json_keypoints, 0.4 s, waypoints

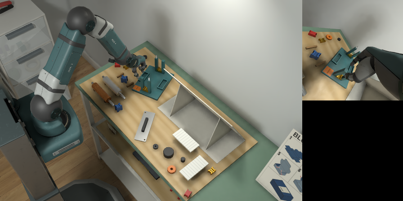R 557 165 157, 4 -9 -100, 91 42 0, 16, tips 15 25 124, 15 69 126, 7 43 74. Base. Camera -35 -896 1467, 32 53 -78, 84 -55 -2
{"arm": {"points": [552.4, 176.3, 276.4, 540.6, 157.7, 157.1, 573.5, 173.0, 156.9], "thumb": [15.0, 24.6, 124.3], "index": [15.4, 68.8, 125.6], "middle": [6.5, 43.1, 73.5]}, "base": [0.0, 0.0, 0.000]}

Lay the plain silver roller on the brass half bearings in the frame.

{"arm": {"points": [519.5, 215.1, 269.5, 474.2, 218.0, 155.8, 520.5, 228.8, 147.8], "thumb": [15.0, 16.6, 124.3], "index": [15.4, 76.8, 125.6], "middle": [6.5, 43.1, 73.8]}}
